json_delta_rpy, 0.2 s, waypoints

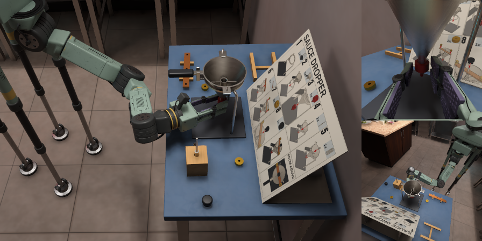R 907 32 964, 56 82 -12, 83 -56 2, 34. Base. Camera 1182 -679 1859, -30 53 -79, 88 47 -3

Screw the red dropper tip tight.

{"arm": {"position": {"x": 0.4, "y": 1.1, "z": -0.5}, "rotation": {"roll": 0.0, "pitch": 0.2, "yaw": -2.0}, "grip": 0.33}}
